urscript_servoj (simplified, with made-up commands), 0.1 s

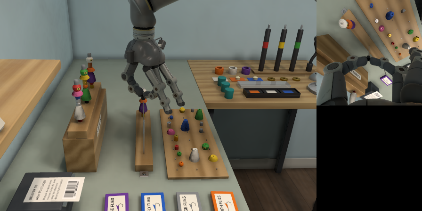R joints -44 52 -61 91 26 80 149, 653 49 147, 0 0 -100, -94 33 0, 4, tips 0 -17 158, 30 111 167, 0 11 160, -30 110 168. Torso joints 734. Camera 370 827 538, 26 -85 -45, -95 -30 2
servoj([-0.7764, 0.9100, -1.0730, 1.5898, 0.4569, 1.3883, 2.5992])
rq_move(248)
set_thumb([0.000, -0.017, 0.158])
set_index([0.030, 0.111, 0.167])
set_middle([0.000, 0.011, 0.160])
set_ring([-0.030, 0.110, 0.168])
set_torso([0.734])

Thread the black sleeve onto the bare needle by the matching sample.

servoj([-0.7789, 0.9131, -1.0706, 1.5958, 0.4653, 1.3792, 2.6003])
rq_move(255)
set_thumb([0.000, -0.016, 0.157])
set_middle([0.000, 0.008, 0.159])
set_ring([-0.030, 0.111, 0.167])
